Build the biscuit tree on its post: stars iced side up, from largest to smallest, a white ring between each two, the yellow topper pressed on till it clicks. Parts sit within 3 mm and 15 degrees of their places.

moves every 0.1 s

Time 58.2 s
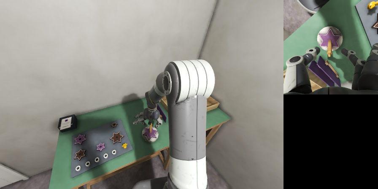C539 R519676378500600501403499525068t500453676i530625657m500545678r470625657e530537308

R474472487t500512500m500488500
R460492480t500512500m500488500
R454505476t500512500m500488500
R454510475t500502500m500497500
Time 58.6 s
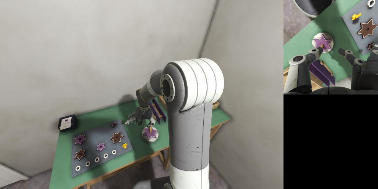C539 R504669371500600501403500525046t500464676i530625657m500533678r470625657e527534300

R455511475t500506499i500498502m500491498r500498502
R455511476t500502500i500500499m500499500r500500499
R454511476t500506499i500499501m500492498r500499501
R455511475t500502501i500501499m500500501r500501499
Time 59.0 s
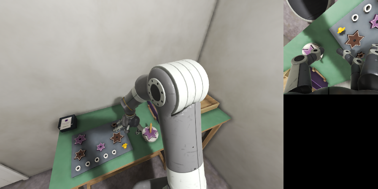C539 R483674360500600500403500526037t500468676i530622659m500528678r470622659e519535300

R455511476t500503499i500502498m500495499r500502498
R455511476t500508498i500498501m500488497r500498501
R455510476t500501500i500502498m500501500r500502498
R455510476i500505496r500505496e474508499
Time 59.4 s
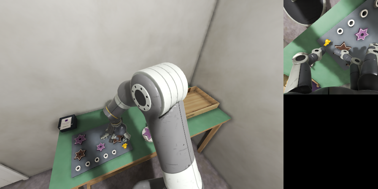C539 R463679349501600500403500526023t500473675i530619662m500520676r470619662e510538301

R455511475i500503497m500508502r500503497
R455511475i500504496r500504496
R455511476
R455512476
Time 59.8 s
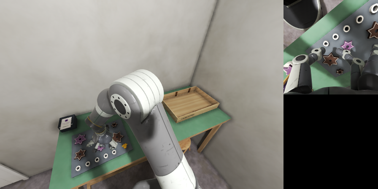C539 R443684338500600500403500526033t500471676i530624658m500527678r470624658e497543300

R458518477
R462523480
R474527486
R486527492
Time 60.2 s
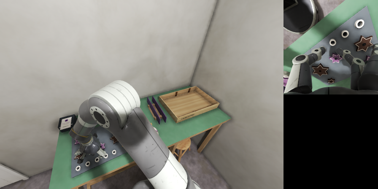C539 R427694330501600500403501525033t500471676i530625657m500527678r470625657e485551301

R495517497
hold
hold
hold
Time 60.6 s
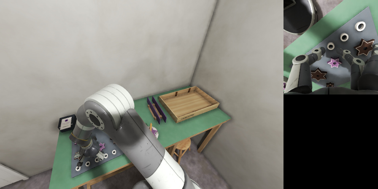C539 R425699329500600500403500525033t500471676i530625657m500527678r470625657e482553302

R500508501
R499515501
R499516501
R500514500t500504500m500497500
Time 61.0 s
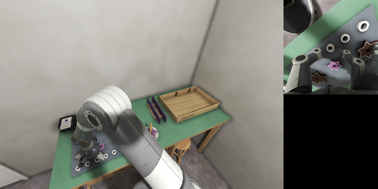C539 R425704329500600500403500525033t500471676i530625657m500527678r470625657e479556304

R500509500t500510500m500490500
R500505500t500502499i500498502m500496499r500498502
Rt500502500i500500501m500499500r500500501
Rt500501499m500498499
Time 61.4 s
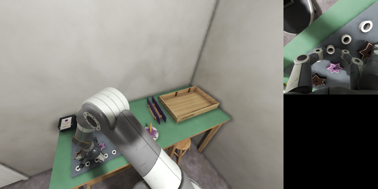C539 R424706329500600500403500525025t500475675i530624657m500523678r470624657e478558304

Rt500505499i500495504m500492498r500495504
Ri500492507r500492507
Ri500491507r500491507
Ri500494505r500494505
Ri500495504r500495504
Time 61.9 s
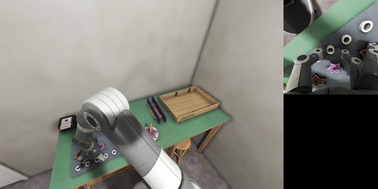C539 R425706329500600500403500525023t500475675i530614666m500522677r470614666e478558304

R500497499i500494504r500494504
R501492500i500496502r500496502
R505483502
R511476505
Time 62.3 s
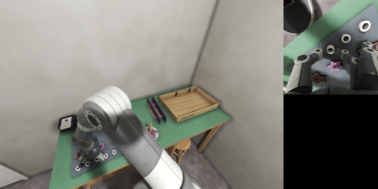C539 R426702329500600500403500525023t500476675i530604673m500522677r470604673e480555303

R522473512
R535474519
R541478522
R543481522
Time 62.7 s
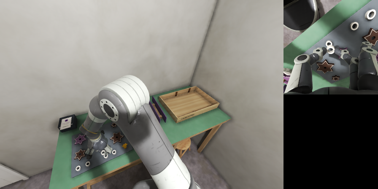C539 R439691336499600501403499525023t500476675i530603673m500522677r470603673e493546303

R543484523
R543485523
R544486523
R544486523
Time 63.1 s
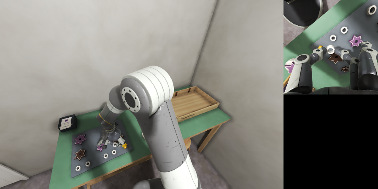C539 R458684347499600500403499525023t500476675i530603673m500522677r470603673e507540303

R544486523
R544485524
R544486523
R544486523
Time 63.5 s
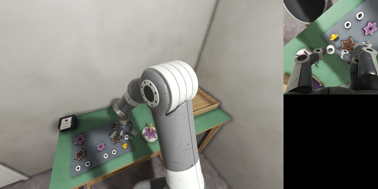C539 R478678357499600500403499525023t500476675i530603673m500522677r470603673e517536302

R544486523
R544486524
R543486524
R544486523
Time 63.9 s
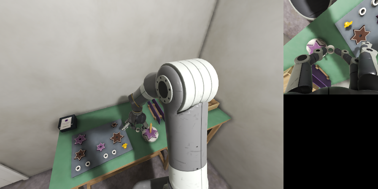C539 R498672367499600500403499525023t500476675i530603673m500522677r470603673e526534301

R544486523
R543486523
R537488519
R528491515
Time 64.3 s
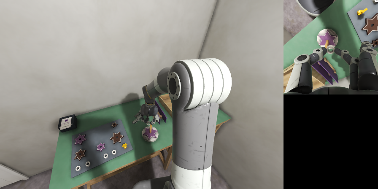C539 R516666377499600500403499525023t500476675i530603673m500522677r470603673e531534301

R515495508500500499500
hold
R500500500
hold
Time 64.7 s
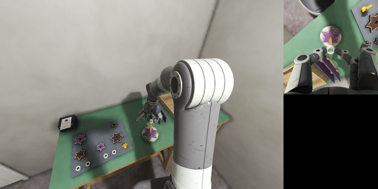C539 R520664379500600500403500525023t500476675i530603673m500522677r470603673e533534302

R500501500
R500506501e496502503
R500511501
R500512501
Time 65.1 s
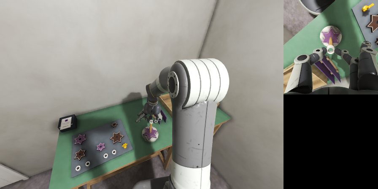C539 R520667379500600500403500525023t500476675i530603673m500522677r470603673e531535303

R501510501
R500509499
R499510499
R500510500
